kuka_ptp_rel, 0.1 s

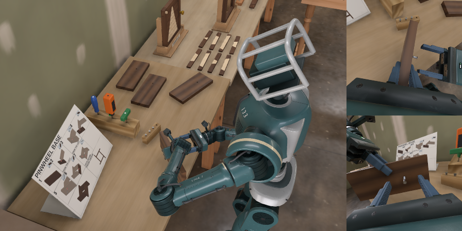R joints -20 1 -9 100 -76 35 -109, 405 -40 906, 73 68 2, 68 -73 0, 72. L joints 70 39 -101 118 39 -52 -130, 417 33 936, 39 -41 -82, -72 -70 1, 22. Torso joints 495. Base. Camera 6 1011 2240, 27 -65 -71, -93 -36 -2

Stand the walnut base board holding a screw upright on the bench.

R: PTP_REL {A1 -1.22, A2 0.51, A3 0.74, A4 0.84, A5 0.81, A6 0.71, A7 -0.41}
L: GRIP(0.3)
